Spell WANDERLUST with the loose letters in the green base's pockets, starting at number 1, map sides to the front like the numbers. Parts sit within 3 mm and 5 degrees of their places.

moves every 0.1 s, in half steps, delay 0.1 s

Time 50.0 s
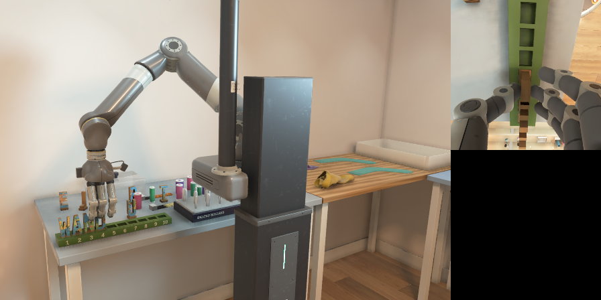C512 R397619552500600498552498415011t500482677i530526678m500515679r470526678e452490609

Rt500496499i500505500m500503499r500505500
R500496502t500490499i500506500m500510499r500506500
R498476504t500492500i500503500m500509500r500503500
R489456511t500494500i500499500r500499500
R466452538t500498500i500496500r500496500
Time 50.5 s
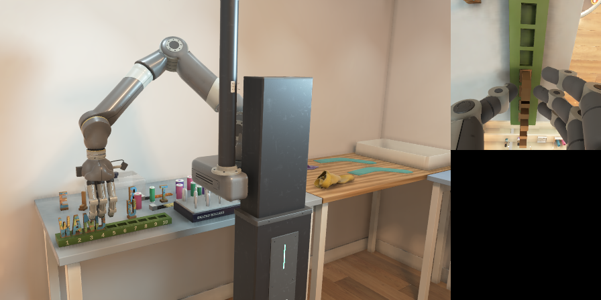C512 R397616553500600498552498415026t500474676i530531678m500523678r470531678e454489609

R438464564498502498500i500494500r500494500
R419480583i500496500
R414494591496502498500
R412500593498502498500r500499500
R410502595498502498500e470554524
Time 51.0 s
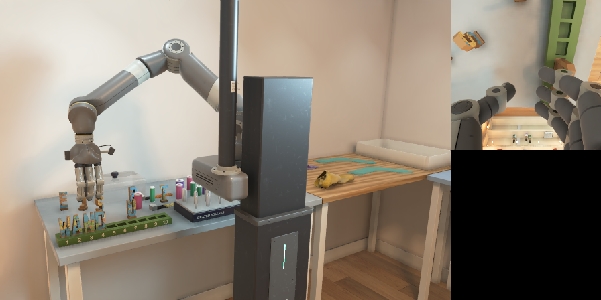C512 R380608570501600496551496414030t500472676i530526678m500526678r470526678e454492616

R410502593498502498500e469558520
R412502595498504500500e467558512
R414500593498504500500e464560502
R417500587e458566491
R425510578500502500500
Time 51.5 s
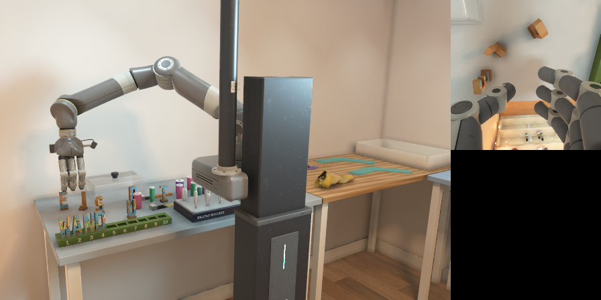C512 R356608597504600493549492413030t500472676i530526678m500526678r470525678e445508620

R440522565
R462532540
R481536515
R494524504
R498508500
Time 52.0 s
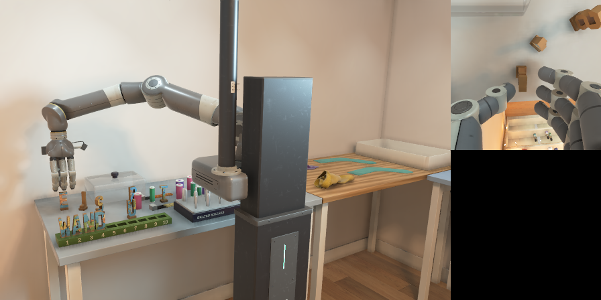C512 R343615611505600492548491413031t500472676i530526678m500526678r470525678e436525617

hold
hold
R500500500
R500504500
R500508500
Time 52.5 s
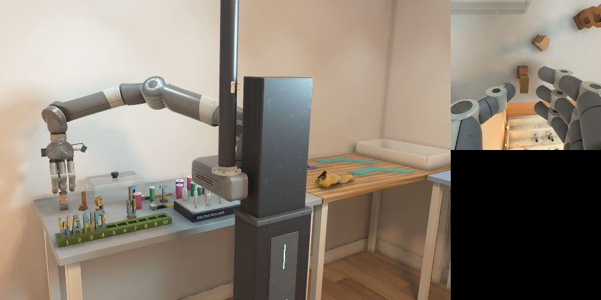C512 R342616611504600493548492413031t500472676i530526678m500526678r470525678e436525617

R500510498
R500512500
R500512500
R500510500
R500510500
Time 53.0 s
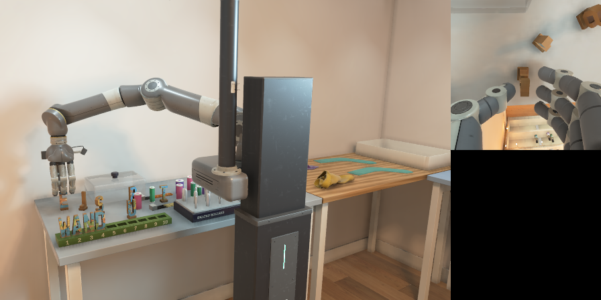C512 R342619611504600493548492413031t500472676i530526678m500526678r470525678e435526617

R502512500
R502512500
R500508500
hold
hold
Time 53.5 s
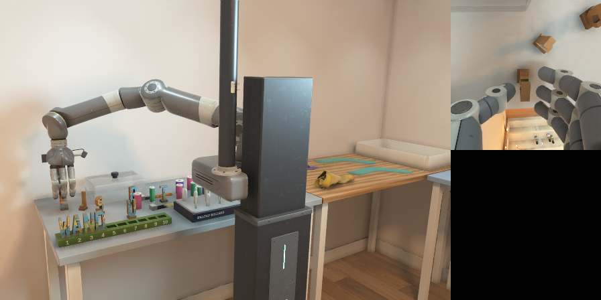C512 R342622611504600493548492413031t500472676i530526678m500526678r470525678e435528617

hold
Rt500511499m500494501
hold
Rt500510500m500493501
Rm500491499
Rm500492499
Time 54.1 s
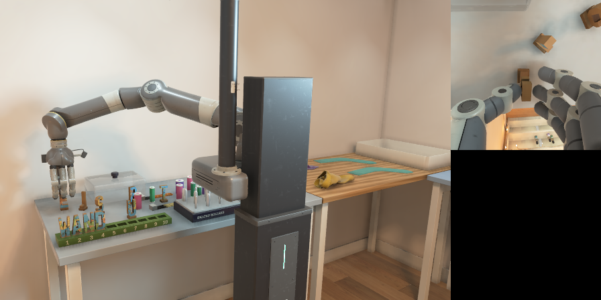C512 R342622611504600493548492413014t500482676i530526678m500520679r470525678e435528617

Rm500494499
Rm500491498
Rt500503499m500489497
Rt500504498m500488496
Rt500506497m500488495
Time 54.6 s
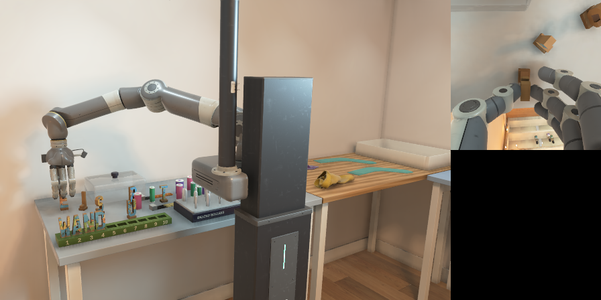C512 R342622611504600493548492413009t500481677i530526678m500514679r470525678e435528617

Rt500508496m500488495
Rt500509496
hold
hold
R500476500
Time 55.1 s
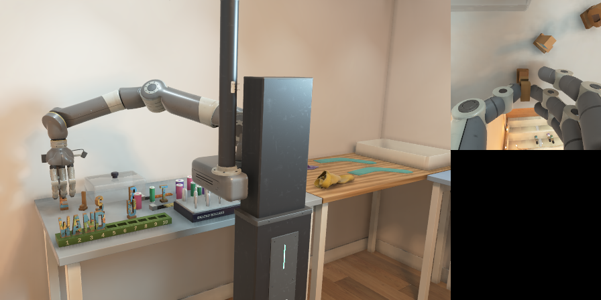C512 R342622611504600493548492413008t500482676i530526678m500514679r470525678e435528617

R502448500500498500500
R506416494
R515396487
R536396470e538422508
R561412454498498498500
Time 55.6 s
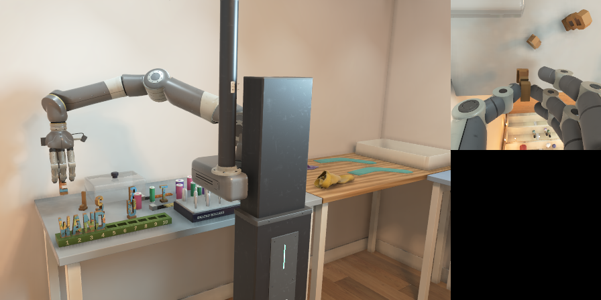C512 R344602609503600493549492413008t500482676i530526678m500514679r470525678e438518616

R578444439
R586474429
R595492424500498500500
R599498422
R601500418498498498500e550448503
